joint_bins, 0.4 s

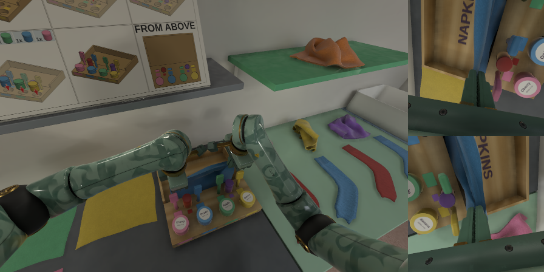R joints 33 13 -20 111 135 154 43, 490 -189 130, 25 3 -97, 96 14 25, 2. L joints 70 12 -78 99 93 -122 40, 459 7 128, 24 3 -97, -96 -14 -24, 2. Torso joints 335. Base. Head -12 42. Camera 149 -18 598, 73 -16 -67, -21 -98 0

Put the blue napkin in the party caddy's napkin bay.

136 123 128 106 129 127 125 2 125 126 134 109 130 136 108 6 128 128 128 128 128 128
